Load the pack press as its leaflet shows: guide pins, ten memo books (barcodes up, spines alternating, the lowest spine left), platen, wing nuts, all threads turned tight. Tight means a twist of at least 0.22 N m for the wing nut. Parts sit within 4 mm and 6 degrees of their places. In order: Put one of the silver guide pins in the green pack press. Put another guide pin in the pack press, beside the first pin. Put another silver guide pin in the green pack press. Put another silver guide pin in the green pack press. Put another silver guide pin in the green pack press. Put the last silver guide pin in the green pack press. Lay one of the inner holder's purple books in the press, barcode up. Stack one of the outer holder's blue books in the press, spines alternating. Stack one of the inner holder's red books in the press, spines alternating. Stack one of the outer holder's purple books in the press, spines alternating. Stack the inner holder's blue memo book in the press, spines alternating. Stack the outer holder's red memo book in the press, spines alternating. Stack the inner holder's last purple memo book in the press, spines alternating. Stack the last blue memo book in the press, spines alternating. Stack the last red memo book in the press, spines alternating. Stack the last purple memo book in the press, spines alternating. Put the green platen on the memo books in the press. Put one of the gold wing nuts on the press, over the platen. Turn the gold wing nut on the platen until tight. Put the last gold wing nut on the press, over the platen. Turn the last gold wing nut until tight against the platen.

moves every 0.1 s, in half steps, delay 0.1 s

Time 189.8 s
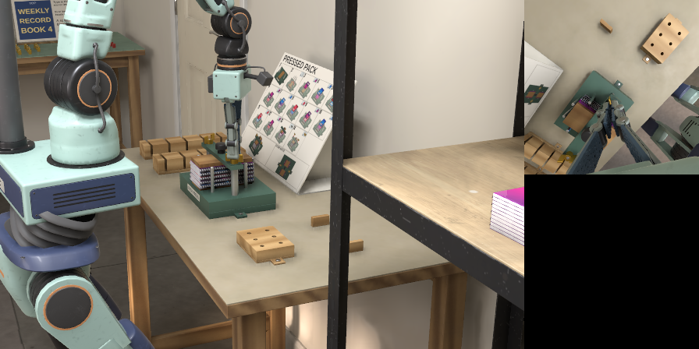C518 R484624683500600500458500409003e433491649

R501498498502598501500
R501498498502598501500
R501498498502600501500
R501498498502600501500
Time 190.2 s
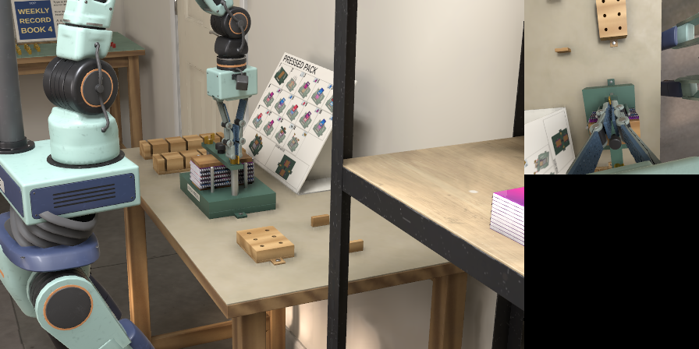C518 R484624683500600500411500454003e432491650

R501498498502600501500
R501498498502590501500
R501498498502572501500
R501498498502548501500
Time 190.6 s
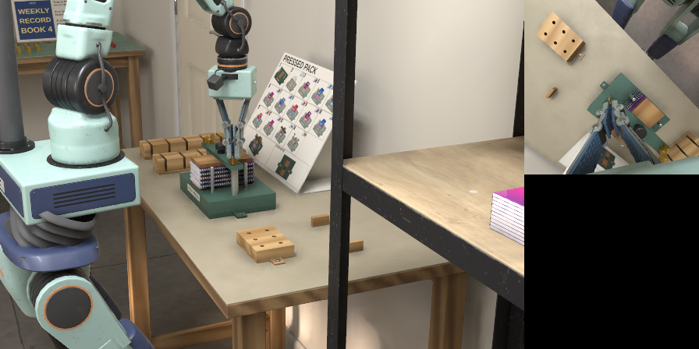C518 R484625683499600500403499526003e432491652

R501498498501524498500
hold
hold
R501498498502502501534
